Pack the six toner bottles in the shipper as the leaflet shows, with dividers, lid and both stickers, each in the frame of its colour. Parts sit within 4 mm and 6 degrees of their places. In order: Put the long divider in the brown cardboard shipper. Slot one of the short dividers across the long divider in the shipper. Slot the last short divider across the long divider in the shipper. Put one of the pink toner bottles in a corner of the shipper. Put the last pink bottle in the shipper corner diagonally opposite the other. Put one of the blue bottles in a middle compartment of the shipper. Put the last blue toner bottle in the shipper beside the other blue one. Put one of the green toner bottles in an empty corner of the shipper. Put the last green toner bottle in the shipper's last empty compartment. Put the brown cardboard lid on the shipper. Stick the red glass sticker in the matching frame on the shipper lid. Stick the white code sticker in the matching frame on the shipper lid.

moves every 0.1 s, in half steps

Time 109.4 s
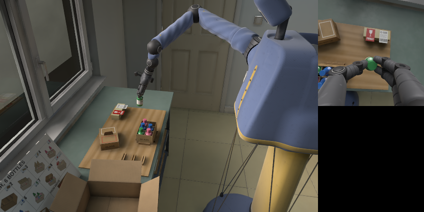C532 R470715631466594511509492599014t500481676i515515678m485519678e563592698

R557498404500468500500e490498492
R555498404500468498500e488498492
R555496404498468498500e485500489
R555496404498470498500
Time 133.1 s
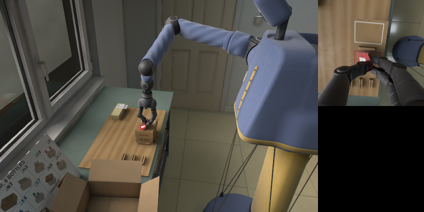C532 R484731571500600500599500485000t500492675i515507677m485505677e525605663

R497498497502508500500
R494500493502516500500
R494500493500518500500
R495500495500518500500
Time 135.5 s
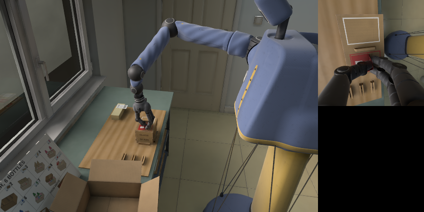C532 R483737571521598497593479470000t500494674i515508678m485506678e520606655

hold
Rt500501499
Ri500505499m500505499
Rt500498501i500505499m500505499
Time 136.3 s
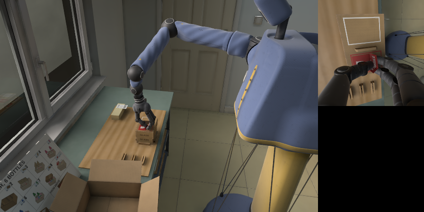C532 R482738571521598497593479470000t500496672i515521677m485516677e519607655

hold
Rt500498502i500510502m500511503
Rt500497503i500511503
Rt500495503i500511502m500511503
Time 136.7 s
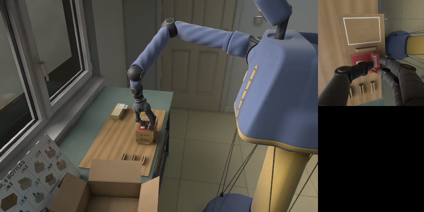C532 R482738571521598497593479470006t500496673i515529679m485521679e519607655

Ri500510501m500511502
Rt500491504m500510502
Rt500490504i500507499m500509501
Rt500488505i500506499
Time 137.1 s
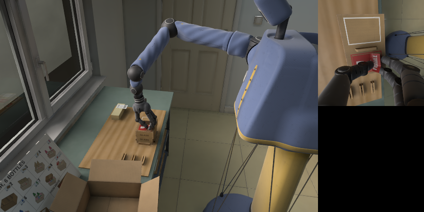C532 R482738571521598497593479470013t500496673i515538679m485525680e519607655

Rt500487505i500504499m500507500
Rm500506499
Rm500505499
Rm500506499
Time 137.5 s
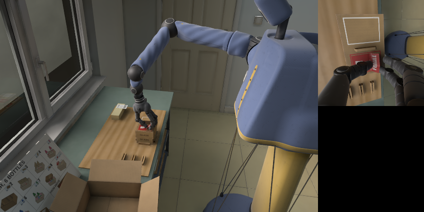C532 R483737570521598497593479471019t500494673i515542679m485529680e519606655

Rt500491504m500508500
Rt500494503m500509501
R502504498502500500500t500496503m500510501
Rt500498502
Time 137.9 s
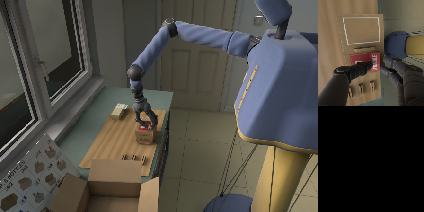C532 R483737570521598497593479471024t500493673i515542679m485538680e519606654

Rt500499502m500503500
hold
hold
Rt500496503
R504502499t500494503
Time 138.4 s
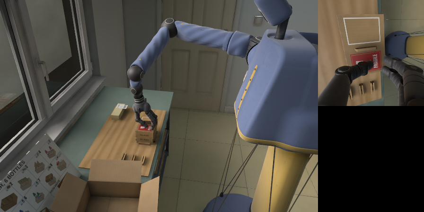C532 R483737570521598497593479470024t500495674i515542679m485542680e519606654

R500492500501500504500t500493503
R496484501502500508500t500491503
R488484503501500516500
R484488503502500520500t500502498i500501500m500501499
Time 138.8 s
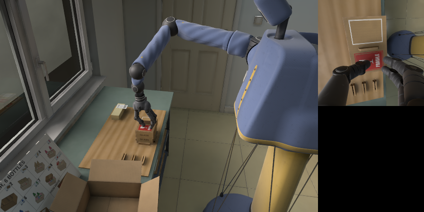C532 R480735571513599498595487470033t500487677i515542679m485542680e521605656

R487496505504500520500t500506497m500502498
R487502505504500518500i500502499
R492510502t500504499i500502500m500502499
R498516498501500504500
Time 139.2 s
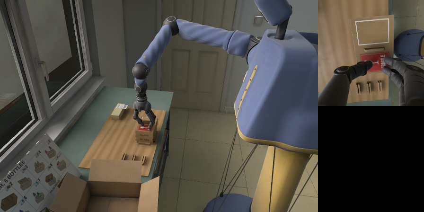C532 R478736572504600500595496470028t500493674i515544678m485544678e522604658

R502512498
hold
R502496500500500502500
R500488500m500502501
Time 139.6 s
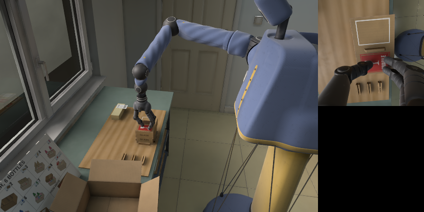C532 R478737573504600500595497470028t500494674i515545678m485544678e522605658

R494486499e502490502
R487488499m500500499e499490496
R485496499m500499500
R487502499
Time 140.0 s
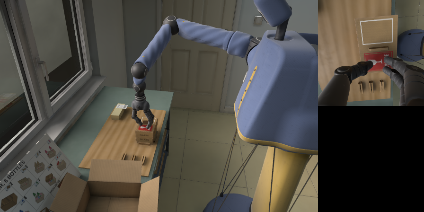C532 R475736573503600500595497470028t500494674i515545678m485545678e522603657

R494510499
R500512498
R502508498
R502504498
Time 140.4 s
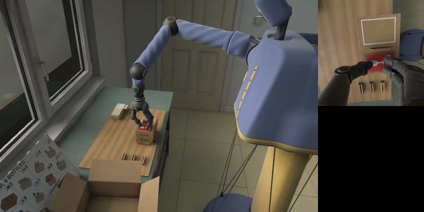C532 R474737573503600500595497470028t500494674i515545678m485545678e521604657

R502496498
R502484498i500500499
R502470498m500500499
R502458498
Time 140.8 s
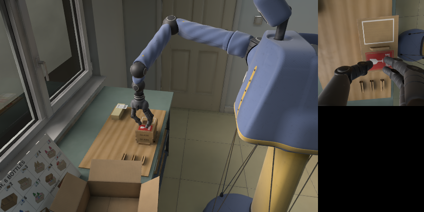C532 R474734573503600500595497470028t500494674i515544678m485545678e522603657

R504462499i500500501
R502472498i500500501
R500482498
hold
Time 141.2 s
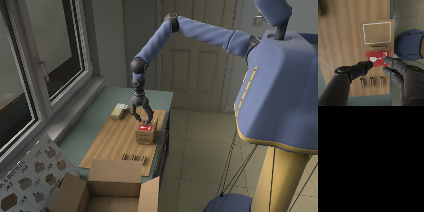C532 R474728573503600500595497470028t500494674i515545678m485544677e523599658

R502496498
hold
hold
R498496519501498506500t500484503i500492500m500493501
R491496543503498512500i500488500m500488501e524492534
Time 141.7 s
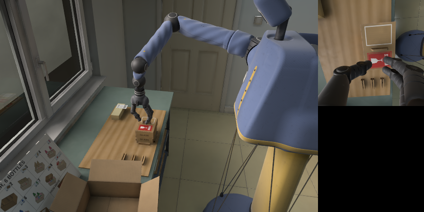C532 R473728575501600500596499471029t500492675i515543678m485543678e524599660

R488496566504498520500i500488500e538488551
R485496581505496523500i500487500m500488500
R483494590506496525500i500487500m500487500
R480494594506496527500i500497500m500496500
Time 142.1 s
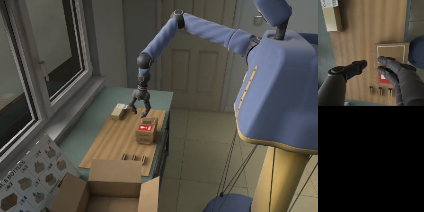C532 R469728592485599503595515473027t500478677i515528679m485529678e534597672

R480496596508496529500t500504498i500498499m500498499e568506575
R480496596508496529500t500499500i500496500m500496500e569508571
R482496596506494529500t500503499i500495499m500496499e578518575
R480494598506494529500t500507498i500492498m500492498e586522577
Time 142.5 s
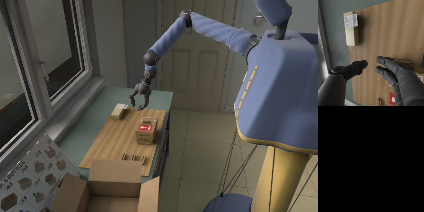C532 R463727617462592507590539479020t500480676i515522678m485523678e549598688

R481496600506496529500t500512495i500490497m500490497e587530573
R480496598506496529500t500496501i500499501m500498501e593530570
R480496596506496529500
R478500597506496529500i500504502
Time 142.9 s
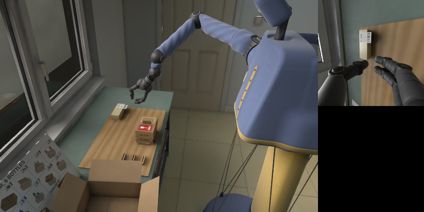C532 R459727636446583510582555483015t500482675i515519678m485519678e568604703

R475512593507494531500
R476530587507494531500m500501500e579554544
R475556565506496525500
R476578540505498522500
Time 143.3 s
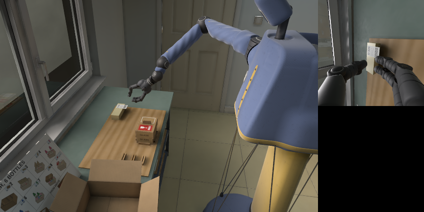C532 R452736655429569512568572489020t500478677i515520678m485520678e582614711

R479588517502498518500
R482580504501500514500
R487562497500500510500
R493544495e492548493
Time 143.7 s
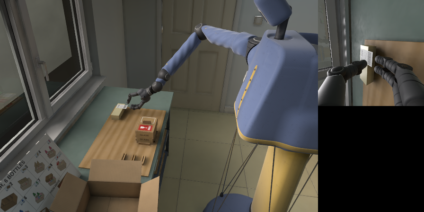C532 R448752658424563513562577490020t500478677i515520678m485521678e579626710

R497522497501498504500e504538499
hold
R501498496
hold
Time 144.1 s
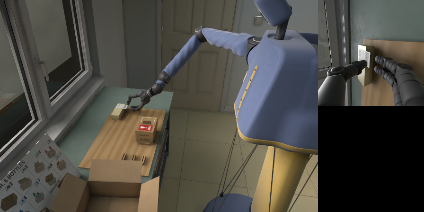C532 R448754657423562512562578490020t500478677i515520678m485521678e580630710

hold
hold
hold
R482508502e492524493
R464516506500502500500e485538489
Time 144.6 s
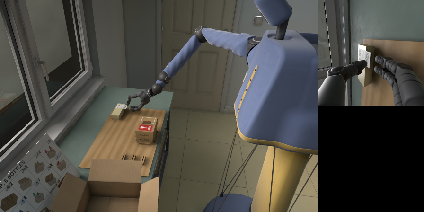C532 R447754657423562512562578490020t500478677i515520678m485521678e579632709

R460510507
R466498505
R482492502
R496494499
